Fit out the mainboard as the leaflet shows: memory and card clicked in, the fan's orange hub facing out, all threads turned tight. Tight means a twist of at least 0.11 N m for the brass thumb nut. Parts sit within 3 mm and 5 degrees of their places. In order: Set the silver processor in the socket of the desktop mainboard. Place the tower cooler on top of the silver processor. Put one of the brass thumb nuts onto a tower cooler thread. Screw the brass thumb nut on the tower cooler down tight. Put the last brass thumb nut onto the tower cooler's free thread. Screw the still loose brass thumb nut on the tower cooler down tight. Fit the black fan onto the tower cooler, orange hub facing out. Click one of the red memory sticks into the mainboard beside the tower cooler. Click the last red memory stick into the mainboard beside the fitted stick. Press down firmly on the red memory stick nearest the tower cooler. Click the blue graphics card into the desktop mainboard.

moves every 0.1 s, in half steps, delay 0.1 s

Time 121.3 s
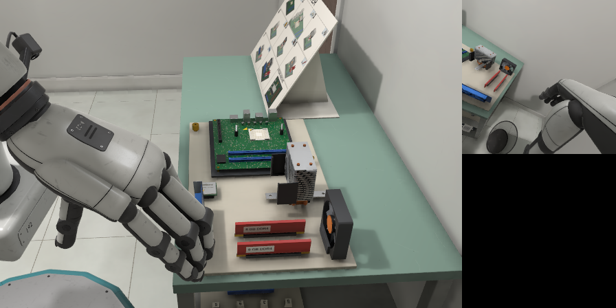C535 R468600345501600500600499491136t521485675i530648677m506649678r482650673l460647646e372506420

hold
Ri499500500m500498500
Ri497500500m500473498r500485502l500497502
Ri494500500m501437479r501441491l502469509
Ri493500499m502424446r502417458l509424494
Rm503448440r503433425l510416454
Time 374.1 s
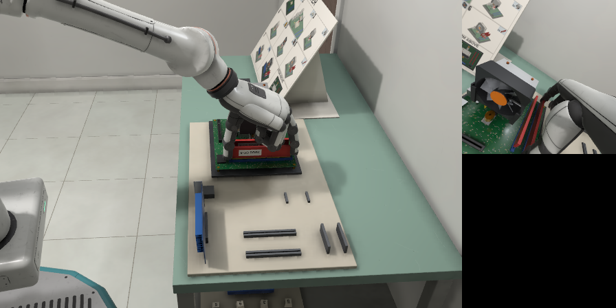C535 R515644457504600507600496506088t520491676i521637678m509564589r486561579l469560572e384548428

R498502498t502538503i502464502
Rt500513502i500488502
Rt500499500i500501500
Rt500499500
Rt500499500i500501500
Rt500499500i500501500
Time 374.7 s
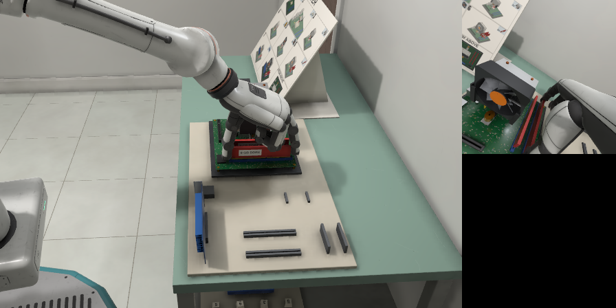C535 R515645457504600507600496506094t520487675i521640677m509564589r486561579l469560572e384548428

R498500500t500497500i500506500m500499503r500499502l500499502
Rt500496499i500510498m500499508l500500504
Rt501497499m500497510r500497508l500498505
Rt501499500i500501500m500499510r500498506l501497508
Rt501500501m500500508
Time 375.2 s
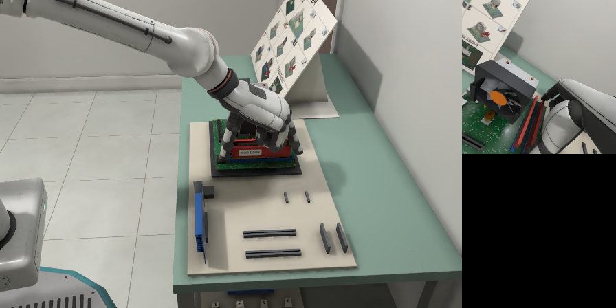C535 R515645457504600507600496506100t521483674i521648676m509561598r486558585l468558577e384548428

Rr500500503l501498504
Rt500502501m500500503r500500503l501500502
Rr500500503l501500502
Rt500502501r500500503l501500502
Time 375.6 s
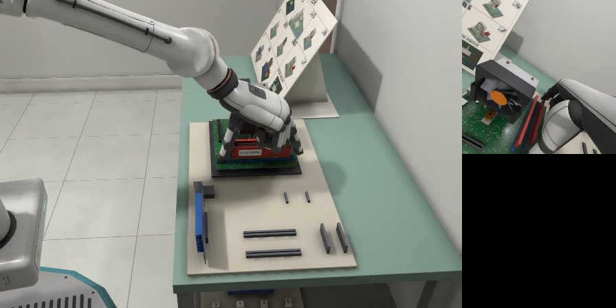C535 R515645457504600507600496506100t521483675i521648676m509561605r486558590l469556583e384548428

Rr500500503
hold
Rt500503501r500499502
hold
hold
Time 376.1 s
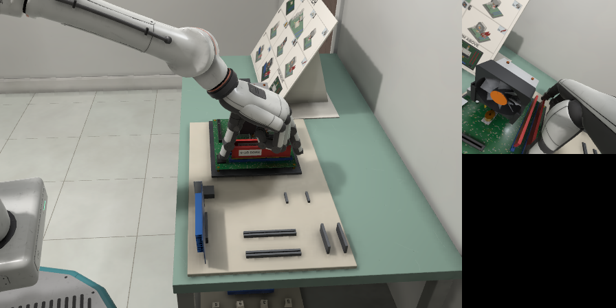C535 R515645457504600507600496506100t521484675i521648676m509561605r486557594l470556585e384548428

hold
Rt501503501
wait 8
Rt500502501
hold
hold
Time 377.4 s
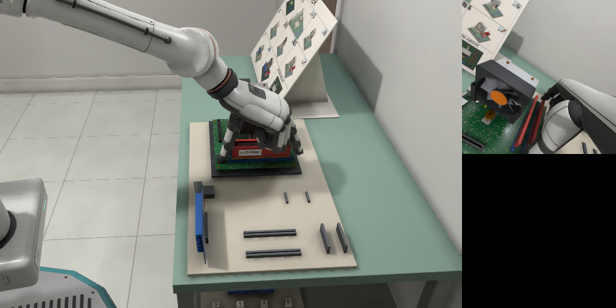C535 R515645457504600507600496506101t522483675i521648676m509561605r486557594l470556585e384548428

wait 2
Rt500505501
Rt500505502
hold
Rt500506502
hold
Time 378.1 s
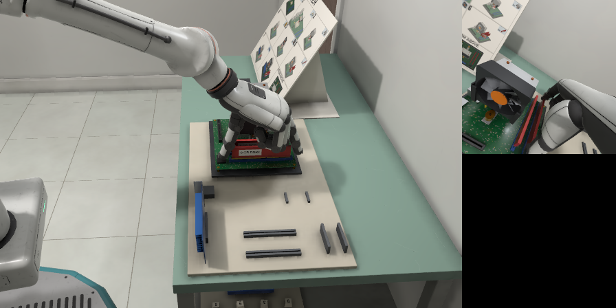C535 R514645457503600507600496506101t521483675i521648676m509561605r486557594l470556585e384548428

hold
Rt500506502
Rt500506501
Rt500505501
Rt500504501
Rt500503501
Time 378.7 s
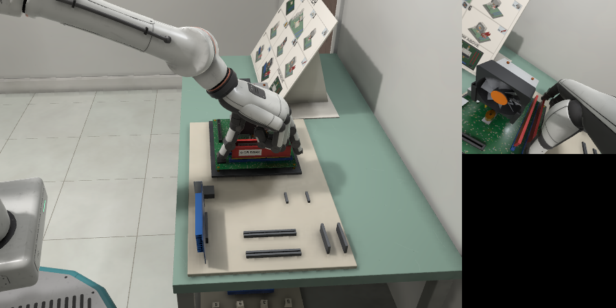C535 R514645457503600507600496506103t521481673i521648676m509561605r486557594l470556585e384548428

Rt499500500
Rt499499499
hold
hold
Rt500502501
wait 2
R498498498
R498494498
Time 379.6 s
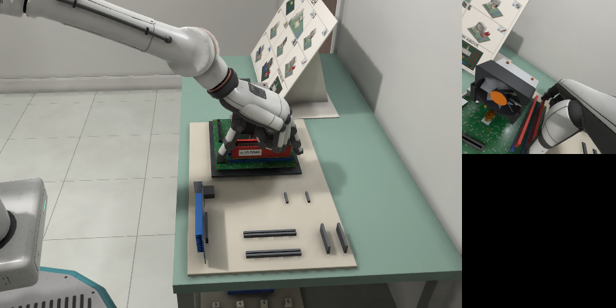C535 R515645457503600507600496505105t521479672i521648676m509561605r486557594l470556585e384548428

R500476500
R497454495500500498500t500509503i500491502
R482444474499500496500t500516504i500485502
R464448449499500494500t500518503i500484501
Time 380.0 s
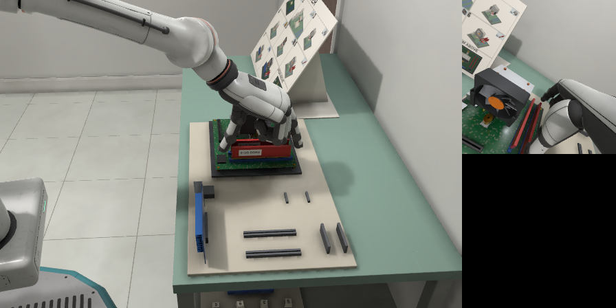C535 R514637455505600507600495505091t521488675i521639678m509561605r486557594l470556585e380547427

R450456426499500494500i500489500
R441466410497500491500t501506501i500489500
R436478403497500491500i500488500
R434486403497500491500t500502498i500489500
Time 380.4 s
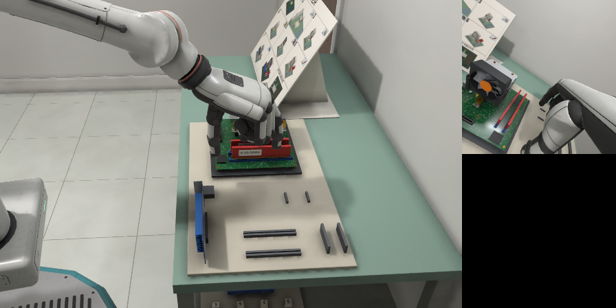C535 R502630437512599506599488506070t522501677i521622678m509561605r486557594l470556585e362545423

R434494401497500493500t500508500i500489500
R436500403495500493500t500511500i500488500
R438506406495500493500t500512500i500488500
R442512413497500495500t500510500i500488500
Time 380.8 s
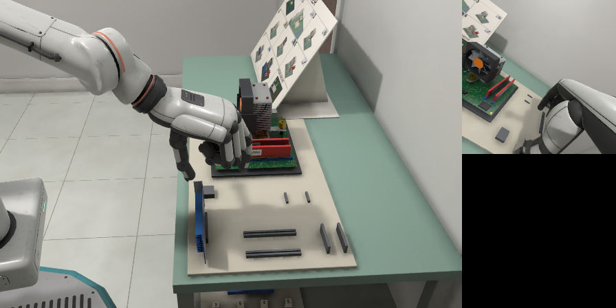C535 R489629416519598504598480506051t522512677i521607678m509561605r486557594l470556585e347546426

R459516436498500498500t500511500i500494500
R475516459498500498500t500511500i500494500
R487512479t500511500i500496500
R494506491t500511500
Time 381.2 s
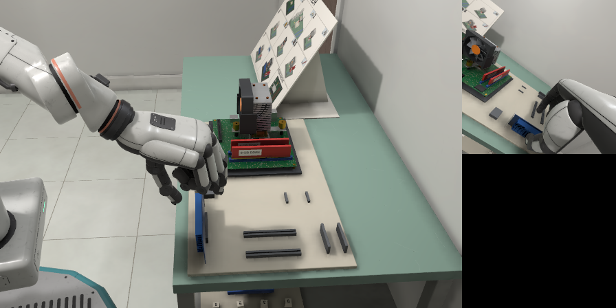C535 R483632406522597504597477506033t522526677i522598678m509561605r486557594l470556585e344546429

R497504495t500501500i500498500
R499502496t500510498i501488497m500500498r500501498l500500498
R499502496t500502500i500499500m500501500r500501500l500499500
R498500498t500504500l500500501
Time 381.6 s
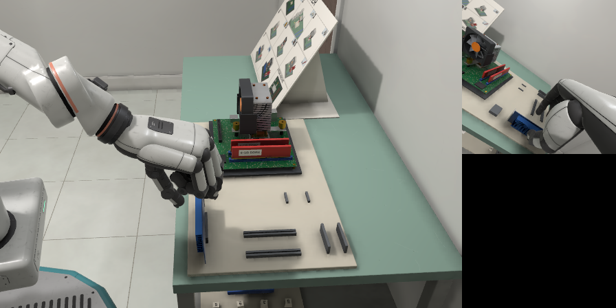C535 R482632405522598503597478506020t522535676i522591677m509561604r486557593l470555584e344546429

Rt500506499i500497499m499500500r499500500l501500500
Rt500502500i499502500m499500501r500499500l501500500
hold
Rm500500501
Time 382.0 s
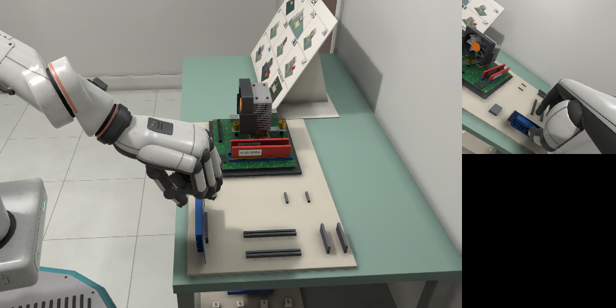C535 R482632405522598503597478506021t521537676i522595678m509562605r486557594l470555585e344546429

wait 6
R500500500i500501500
hold
hold
R511492518
R524484539501500504500
R534482561501500506500
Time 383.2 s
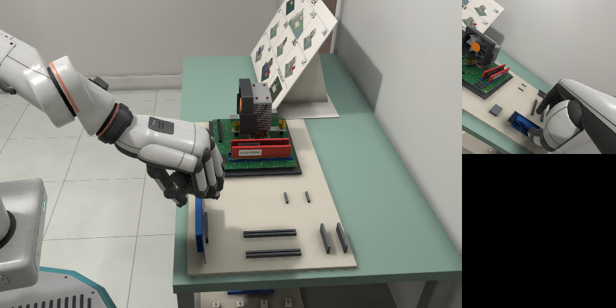C535 R484631408521598503597479506022t521536676i522597678m509562606r486557594l470555585e345546428

R543484577503500507500
R551488588503500509500
R553494593503500509500
R554500597505498507500
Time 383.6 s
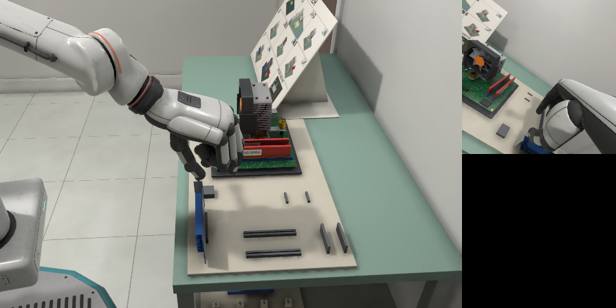C535 R493629425514599504599486506022t521536676i522597678m509562606r486557594l470555585e354545424

R552504595505498507500
R553508593505500507500
R552512595505500507500
R549518590505500507500
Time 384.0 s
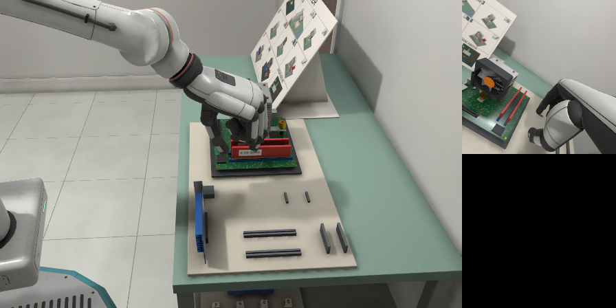C535 R504630446507600506600492506022t521536676i522597678m509562606r486557594l470555585e370545425

R543520579505500505500
R531516556504500503500
R520510534
R509504516502500500500
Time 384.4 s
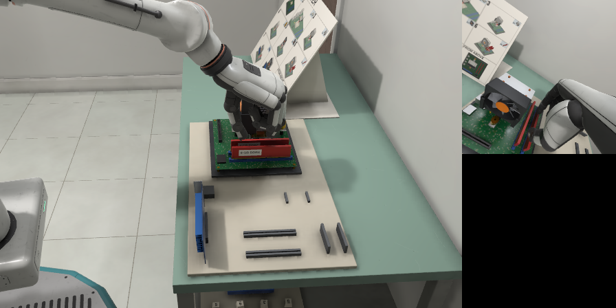C535 R513634461502600508600497506022t521536676i522597678m509562606r486557594l470555585e381547428

R503500507
R500500502
R500500502502500498500
R500500502
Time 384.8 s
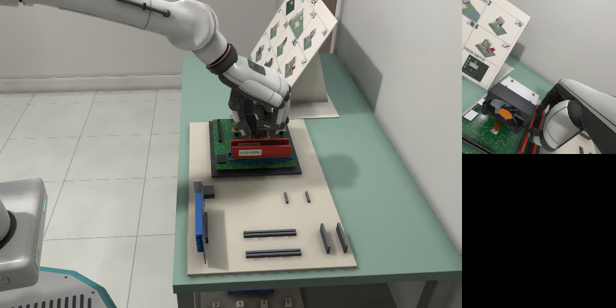C535 R514635463502600508600497506022t521536676i522597678m509562606r486557594l470555585e382548428

R500498500
hold
R500498500
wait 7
R496498497
hold
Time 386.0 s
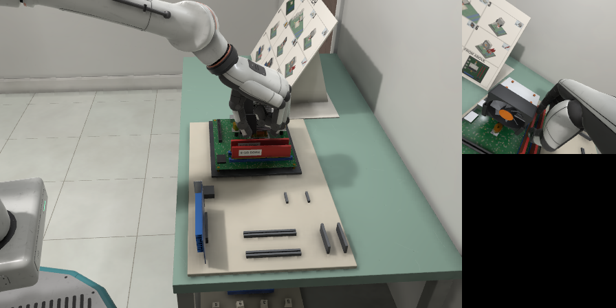C535 R514635463503600509600497506022t521536676i522597678m509562606r486557594l470555585e382548428

hold
hold
R498506500
R496514497
R496516497
